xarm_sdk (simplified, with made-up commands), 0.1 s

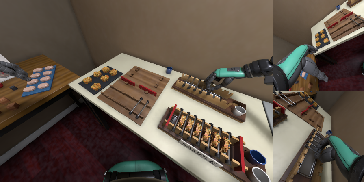R 472 -412 78, 5 5 -100, 66 75 7, 4, tips 15 37 125, 24 55 125, 6 56 126, -10 41 59, -22 40 54. L 346 395 220, 0 -1 -100, -90 43 0, 96, tips 15 12 123, 21 -106 124, 4 -106 125, -13 -107 122, -28 -104 102. Base. Camera 143 -3 424, 67 -2 -74, -3 -100 0
right.set_servo_cartesian([472.0, -412.4, 77.5, 176.2, 0.3, 138.5])
right.set_gripper_position(34)
right.move_thumb(15.0, 36.7, 124.8)
right.move_index(24.1, 55.4, 125.4)
right.move_middle(6.3, 55.8, 125.6)
right.move_ring(-10.2, 40.7, 59.3)
right.move_little(-21.7, 40.4, 53.6)
left.set_servo_cartesian([346.2, 394.5, 220.2, -179.9, -0.3, -115.7])
left.set_gripper_position(850)
left.move_thumb(15.1, 12.0, 123.1)
left.move_index(21.1, -105.7, 124.2)
left.move_middle(4.0, -106.2, 125.3)
left.move_ring(-12.5, -106.9, 121.5)
left.move_little(-28.1, -104.4, 102.2)
base.move(0.0, 0.0, 0.0)

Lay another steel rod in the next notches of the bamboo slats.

right.set_servo_cartesian([472.1, -412.4, 66.2, 176.2, 0.3, 138.8])
right.set_gripper_position(0)
right.move_thumb(15.9, 43.7, 122.5)
right.move_index(23.2, 51.1, 124.5)
right.move_middle(5.8, 52.5, 124.5)
right.move_ring(-10.0, 40.5, 59.8)
right.move_little(-21.3, 40.4, 53.4)
left.set_servo_cartesian([346.3, 394.4, 220.3, -179.9, -0.3, -115.7])
base.move(0.0, -0.1, 0.0)
